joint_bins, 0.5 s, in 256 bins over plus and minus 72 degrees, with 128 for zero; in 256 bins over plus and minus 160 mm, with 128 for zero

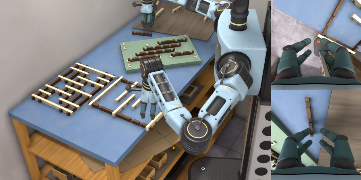R joints 65 63 -47 42 -112 95 -103, 469 -631 867, 0 0 -100, -22 -97 0, 20, tips 19 -18 131, 19 18 131, -19 18 131, -19 -18 131. L joints 57 63 -49 131 -97 102 -29, 382 211 922, 9 -6 -99, -1 -100 5, 23, tips 19 20 131, 19 -20 131, -19 -20 131, -19 20 131. Torso joints 625. Base. Camera 231 1369 1911, 13 -79 -60, -99 -13 -6

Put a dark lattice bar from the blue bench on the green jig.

128 128 128 128 128 128 128 46 128 128 128 128 128 128 128 128 128 128 128 128 128 128 128 128 128 128 128 54 128 128 128 128 128 128 128 128 128 128 128 128 128 125 118 133
